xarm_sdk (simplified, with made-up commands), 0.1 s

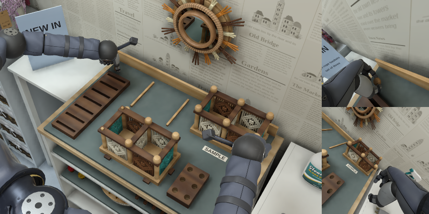R 568 -396 1017, 0 0 -100, 97 26 0, 21, tips 15 22 125, 16 72 126, 6 43 74, -10 41 66, -21 39 60. L 704 273 842, 19 -9 -98, -42 -91 0, 9, tips 15 -29 124, 16 -62 125, 7 -44 71, -10 -40 63, -21 -40 56. Base. Camera -23 -618 1931, 48 43 -76, 68 -74 1
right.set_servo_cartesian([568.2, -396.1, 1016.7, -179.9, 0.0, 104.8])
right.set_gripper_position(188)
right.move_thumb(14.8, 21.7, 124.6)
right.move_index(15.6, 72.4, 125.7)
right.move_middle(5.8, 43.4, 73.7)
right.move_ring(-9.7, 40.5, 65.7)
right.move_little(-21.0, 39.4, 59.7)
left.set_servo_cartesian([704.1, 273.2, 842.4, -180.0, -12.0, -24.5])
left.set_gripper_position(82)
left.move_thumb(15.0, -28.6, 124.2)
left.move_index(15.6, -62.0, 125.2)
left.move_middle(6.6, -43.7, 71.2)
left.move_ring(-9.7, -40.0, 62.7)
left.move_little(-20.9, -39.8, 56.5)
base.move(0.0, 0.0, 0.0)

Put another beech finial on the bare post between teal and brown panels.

right.set_servo_cartesian([568.2, -396.2, 1017.0, -179.9, 0.0, 104.8])
right.set_gripper_position(187)
right.move_thumb(14.8, 21.6, 124.6)
right.move_index(15.5, 71.9, 125.6)
right.move_middle(5.7, 43.5, 74.0)
right.move_ring(-9.7, 40.5, 64.9)
right.move_little(-20.8, 39.4, 59.9)
left.set_servo_cartesian([689.8, 255.7, 872.2, -180.0, -12.0, -29.0])
left.set_gripper_position(0)
left.move_thumb(16.8, -41.8, 120.6)
left.move_index(17.4, -49.7, 121.5)
left.move_middle(6.6, -43.7, 68.8)
left.move_ring(-9.7, -39.9, 60.4)
left.move_little(-20.4, -40.3, 55.2)
